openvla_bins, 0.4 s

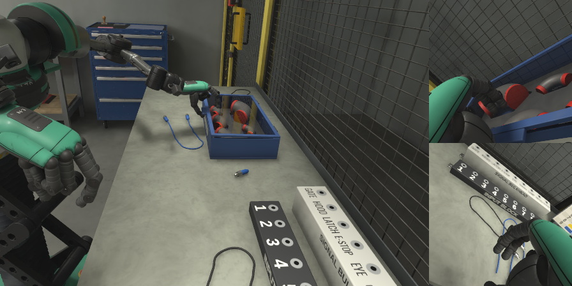R -212 71 430, -5 89 45, 100 4 3, 38, tips 16 20 124, 23 74 125, 6 73 125, -10 40 66, -21 39 60. L -19 -120 1077, 37 71 60, -81 57 -17, 48, tips 15 -15 125, 24 -78 125, 6 -78 125, -10 -40 66, -21 -39 60. Base. Camera 462, 5 -89 -45

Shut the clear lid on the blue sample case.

128 128 128 128 128 128 102 128 128 128 128 128 128 128 128 128 128 128 128 128 128 128 124 113 120 126 118 148 126 128 130 128 128 128 128 128 128 128 128 128 128 128 128 128 128 128 128
